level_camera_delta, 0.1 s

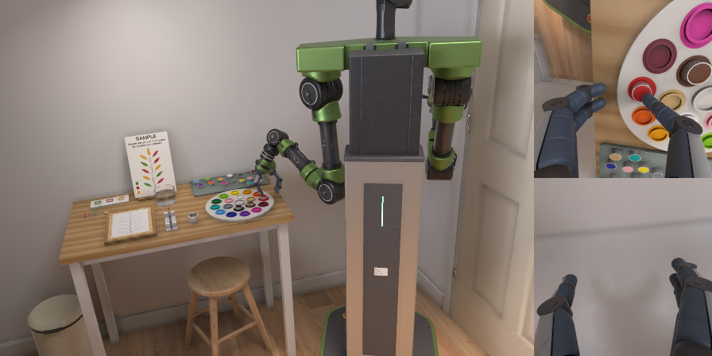R 705 592 2180, 20 13 97, 3 -99 12, 126, tips 0 -75 146, 12 74 147, -12 74 147. L -56 897 1929, 7 100 2, -96 7 -26, 50, tips 0 36 147, 12 -31 146, -12 -31 147. Base. Camera 1746, -3 40 92, 100 7 0

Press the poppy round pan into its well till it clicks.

R498499500500500500500t500500500i500500500m500500500 L483488530500497500507t500504500i500500500m500499500 B500500500
